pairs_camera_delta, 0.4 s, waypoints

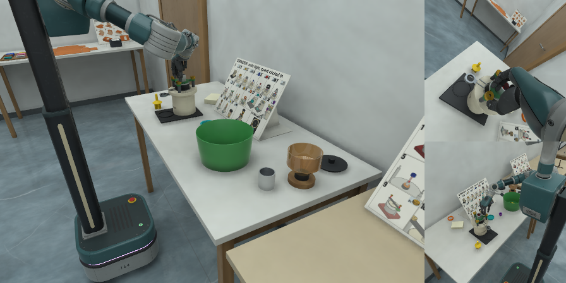R -164 -312 1365, -2 83 55, -45 -50 74, 31, tips 15 24 125, 24 69 125, 7 70 125, -10 40 66, -22 39 59. Base. Camera 1333, -4 -88 -48

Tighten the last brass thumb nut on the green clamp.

position x=+0 y=-2 z=+2 rotation rx=-0.9 ry=-40.6 rz=-20.9 grip=-1 thumb thumb_x=+0 thumb_y=+0 thumb_z=+0 index index_x=+0 index_y=+0 index_z=+0 middle middle_x=+0 middle_y=+0 middle_z=+0 ring ring_x=+0 ring_y=+0 ring_z=+0 little little_x=+0 little_y=+0 little_z=+0 | base forward=+0 left=+0 turn_left=+0.0
